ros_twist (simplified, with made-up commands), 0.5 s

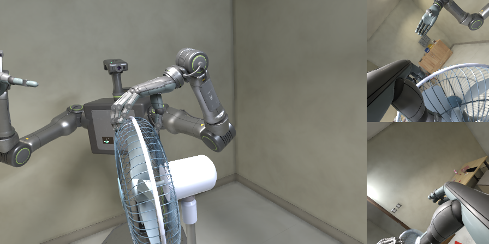R 705 50 1405, 5 98 -16, 100 -5 4, 114, tips 18 -13 147, 25 124 148, 5 125 149, -15 125 145, -33 123 122. L 660 409 1268, 35 -16 -92, -46 83 -32, 85, tips 18 -5 148, 24 -104 149, 4 -113 150, -15 -104 145, -33 -106 130. Camera 1268 730 1460, -92 -28 -26, -27 96 -7

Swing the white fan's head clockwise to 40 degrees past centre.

right_twist: {linear: {x: 0.000, y: 0.000, z: 0.000}, angular: {x: 0.00, y: 0.00, z: 0.00}}
right_gripper: {position: 0.114}
right_thumb: {thumb_x: 0.000, thumb_y: 0.000, thumb_z: 0.000}
right_index: {index_x: 0.000, index_y: 0.000, index_z: 0.000}
right_middle: {middle_x: 0.000, middle_y: 0.000, middle_z: 0.000}
right_ring: {ring_x: 0.000, ring_y: 0.000, ring_z: 0.000}
right_little: {little_x: 0.000, little_y: 0.000, little_z: 0.000}
left_twist: {linear: {x: -0.066, y: -0.015, z: -0.001}, angular: {x: 0.00, y: 0.00, z: -0.53}}
left_gripper: {position: 0.070}
left_thumb: {thumb_x: 0.000, thumb_y: 0.000, thumb_z: 0.000}
left_index: {index_x: 0.000, index_y: 0.000, index_z: 0.000}
left_middle: {middle_x: 0.000, middle_y: 0.000, middle_z: 0.000}
left_ring: {ring_x: 0.000, ring_y: 0.000, ring_z: 0.000}
left_little: {little_x: 0.000, little_y: 0.000, little_z: 0.000}
